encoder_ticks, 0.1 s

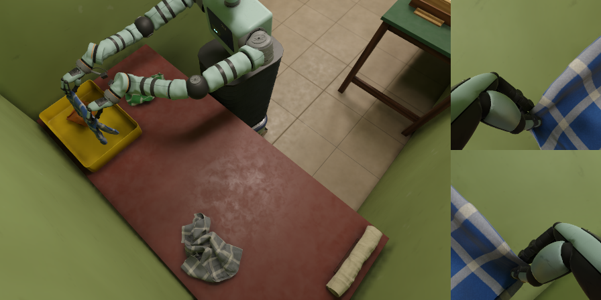R joints 73 22 -23 55 27 -46 39, 802 -129 248, 58 8 -81, 80 11 59, 2, tips 12 26 105, 18 39 104, 7 41 107. L joints 95 24 -77 53 36 -66 102, 777 47 247, 58 8 -81, -80 -11 -59, 1, tips 13 -27 106, 18 -40 105, 3 -42 106. Torso joints 220. Base. Camera 672 790 1178, -25 -32 -91, -81 59 1
2883,2302,1790,2671,2351,1520,2493,2,12,26,105,18,39,104,7,41,107,3130,2317,1173,2651,2459,1296,3213,1,13,-27,106,18,-40,105,3,-42,106,220,0,0,2048

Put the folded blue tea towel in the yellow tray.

2897,2315,1805,2714,2370,1469,2500,0,15,46,98,15,28,99,4,32,102,3155,2345,1189,2697,2484,1258,3208,0,15,-49,98,16,-27,99,4,-36,102,204,0,0,2048
